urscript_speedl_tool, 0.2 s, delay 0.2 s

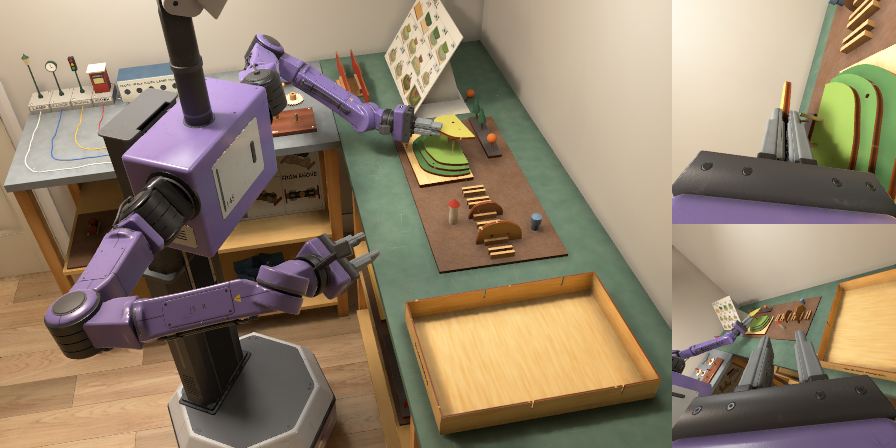R -1 838 864, 63 30 71, 59 40 -70, 30. L 218 1089 1591, 95 3 -31, -7 99 -11, 7. Base. Camera 2053, -4 67 74, 100 6 0

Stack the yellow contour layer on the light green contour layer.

speedl(in_tool([0.000, 0.000, 0.000, 0.00, 0.00, 0.00]), a=5) # right
rq_move(175) # right
speedl(in_tool([0.002, 0.009, -0.002, 0.01, 0.04, 0.04]), a=5) # left
rq_move(254) # left
set_base([0.000, 0.000, 0.00])
